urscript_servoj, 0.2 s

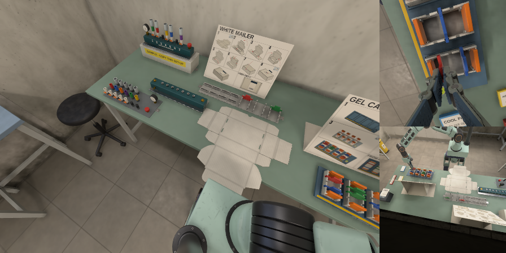R joints 77 63 33 63 -33 64 -132, 337 -559 85, -1 1 -100, 100 -4 -1, 5. Torso joints 403. Base. Camera -21 168 704, 45 25 -86, 48 -88 0
servoj([1.3522, 1.0915, 0.5762, 1.1024, -0.5759, 1.1097, -2.3021])
rq_move(246)
set_torso([0.403])
set_base([0.000, 0.000, 0.0000])

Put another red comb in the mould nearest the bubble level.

servoj([1.3503, 1.1017, 0.5719, 1.1027, -0.5787, 1.0987, -2.3008])
rq_move(255)
